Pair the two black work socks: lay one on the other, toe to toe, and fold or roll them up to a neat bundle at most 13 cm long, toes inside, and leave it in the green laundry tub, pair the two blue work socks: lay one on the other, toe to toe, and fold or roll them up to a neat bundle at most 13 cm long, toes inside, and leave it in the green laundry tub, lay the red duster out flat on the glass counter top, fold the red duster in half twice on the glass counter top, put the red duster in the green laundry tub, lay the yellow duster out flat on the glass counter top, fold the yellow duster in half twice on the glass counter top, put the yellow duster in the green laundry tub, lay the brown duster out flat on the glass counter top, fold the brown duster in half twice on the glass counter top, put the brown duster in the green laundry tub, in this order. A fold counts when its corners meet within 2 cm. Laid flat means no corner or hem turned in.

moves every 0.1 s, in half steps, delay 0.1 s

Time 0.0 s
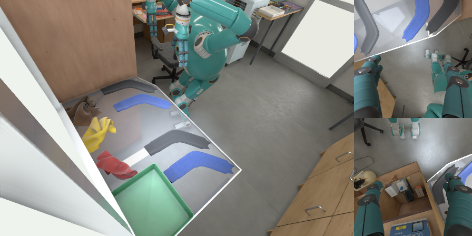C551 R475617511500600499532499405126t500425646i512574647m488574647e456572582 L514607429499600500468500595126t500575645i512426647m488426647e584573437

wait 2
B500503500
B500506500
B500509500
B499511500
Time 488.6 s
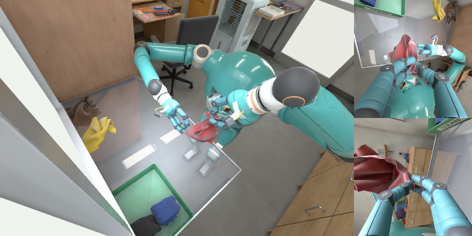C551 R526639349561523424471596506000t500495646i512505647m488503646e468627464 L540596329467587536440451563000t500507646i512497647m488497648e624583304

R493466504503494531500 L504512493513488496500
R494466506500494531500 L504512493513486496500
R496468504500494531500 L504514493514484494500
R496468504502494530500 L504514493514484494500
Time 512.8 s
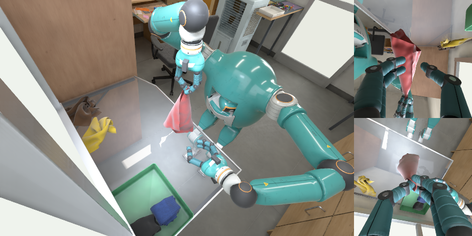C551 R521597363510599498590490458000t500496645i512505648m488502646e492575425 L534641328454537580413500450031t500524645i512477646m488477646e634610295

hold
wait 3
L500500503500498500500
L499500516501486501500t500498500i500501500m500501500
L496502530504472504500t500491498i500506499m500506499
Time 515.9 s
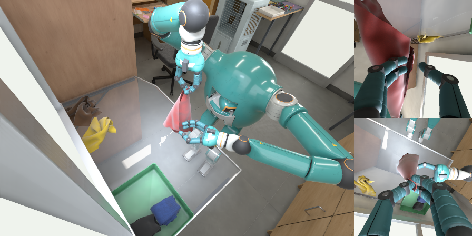C551 R521597363510599499590490458000t500496645i512505648m488502646e492575425 L524644350412526540459500409023t500521645i512480646m488481646e641608296

L484504504t500496499i500502500m500502500
L482506507t500499500i500501500m500501500
L483506506t500497499i500502499m500502499
L483504506t500501500i500500501m500500501
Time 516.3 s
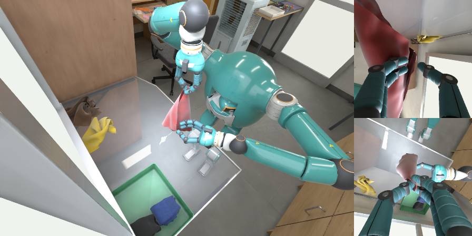C551 R520597363510599499590490458000t500496645i512505648m488502646e492575425 L521645351412526540459500409020t500519645i512481646m488482646e638609295

L486504506i500500501m500500501
L492502503
hold
hold
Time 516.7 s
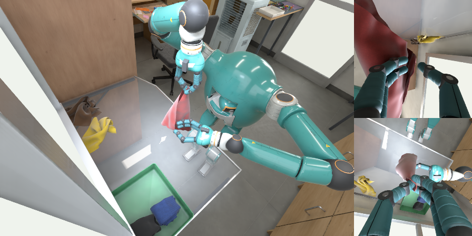C551 R520597363510599499590490458000t500496645i512505648m488502646e492575425 L519646351412526540459500409021t500519645i512481647m488482647e634609295

L500500500
hold
hold
hold
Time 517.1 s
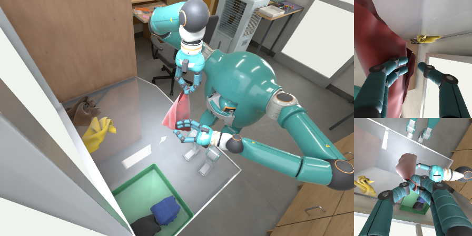C551 R521597363510599499590490458000t500496645i512505648m488502646e492575425 L518646351412526540459500409021t500519645i512481647m488482647e634609295

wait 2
Lt500497501i500505500m500505500
Lt500496501i500506500m500506500
Lt500495500i500506499m500506499
Lt500494500i500506500m500506500
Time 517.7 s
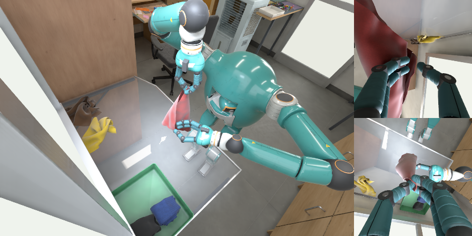C551 R521597363510599499590490458000t500496645i512505648m488502646e492575425 L519646351412526540459500409013t500516646i512486647m488486647e634609295

Lt500494500i500506500m500506500
Lt500495500i500505500m500505500
Lt500494500i500506500m500506500
Lt500494500i500506500m500506500
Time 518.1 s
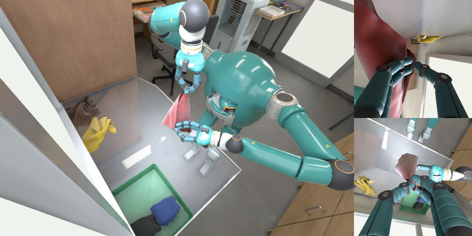C551 R521597363510599499590490458000t500496645i512505648m488502646e492575425 L519646351412526540459500409000t500510646i512492647m488492647e634609295

Lt500495500i500506500m500506500
Lt500494499i500505499m500505499
Lt500490495i500508496m500508496
Lt500482490i500515492m500515492
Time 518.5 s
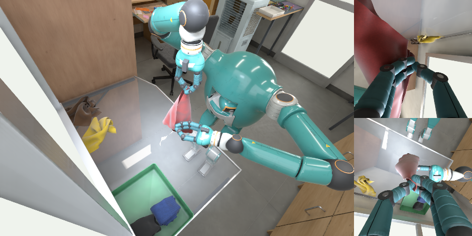C551 R521597363510599499590490458000t500496645i512505648m488502646e492575425 L519646351412526540459500409000t500505646i512496647m488497648e634609295

Lt500476485i500520489m500520489
Li500518490
Lt500479487
hold
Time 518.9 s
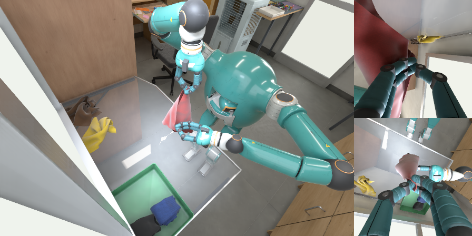C551 R521597363510599499590490458000t500496645i512505648m488502646e492575425 L519646351412526540459500409000t500502644i512499646m488499646e634609295

hold
hold
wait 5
L503500497500506500500t500483489i500514492m500514492
L504498493500512500500t500495496i500503497m500503497
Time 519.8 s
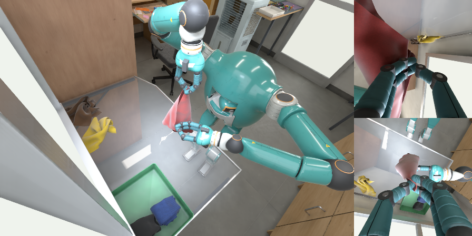C551 R521597363510599498590490458000t500496645i512505648m488502646e492575425 L519646351413526541457500410000t500502644i512499646m488499646e634610295

L508498489500516500500t500510500i500489500m500489500
L510498487500520500500t500515501i500488500m500485500
L510498487500522500500i500487501m500487501
L510496487500522500500
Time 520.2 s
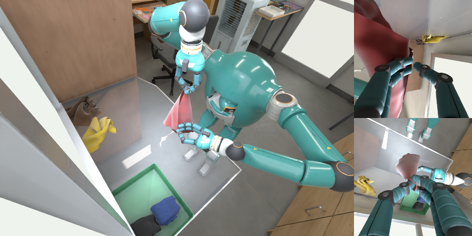C551 R521597363510599498590490458000t500496645i512505648m488502646e492575425 L521645349418526551447500415006t500513645i512490646m488489646e637612295

L511496486500522500500
L511496486500522500500
L508498489499518501500
L504498493500514500500e496500499
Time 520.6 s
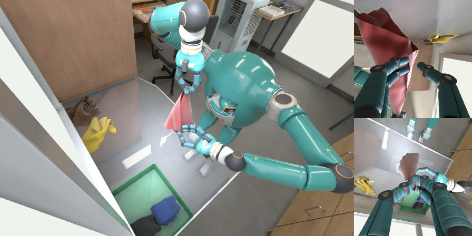C551 R521597363510599498590490458000t500496645i512505648m488502646e492575425 L523645347427526564434500425017t500517645i512484646m488484646e638615295

Re500494506 L503498497500508500500e493496499
hold
hold
hold
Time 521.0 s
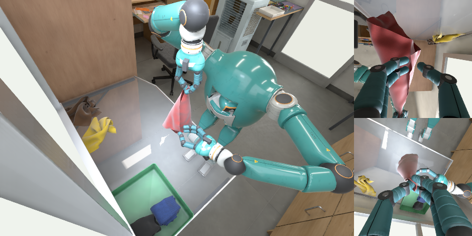C551 R521597363510599498590490458000t500496645i512505648m488502646e492574426 L524644346431526567430500428017t500517645i512484646m488484646e637615295

hold
hold
L500500500
hold
